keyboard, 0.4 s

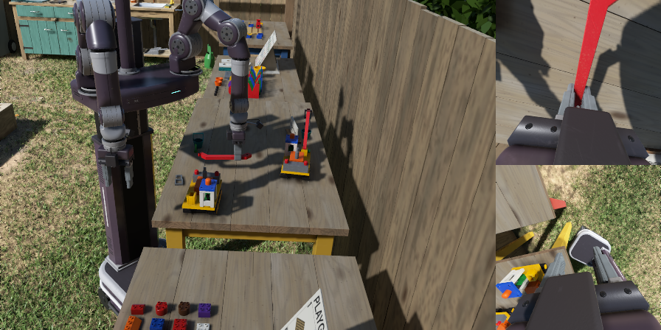R -374 696 1193, 0 100 1, -100 0 8, 56. L -11 805 1627, 0 100 0, -8 0 100, 17. Base. Camera 1677, 2 46 89, 100 -4 0

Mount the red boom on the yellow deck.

R> d1 w1 x1 L> d1 w1 x17 B -9 -35 3.8
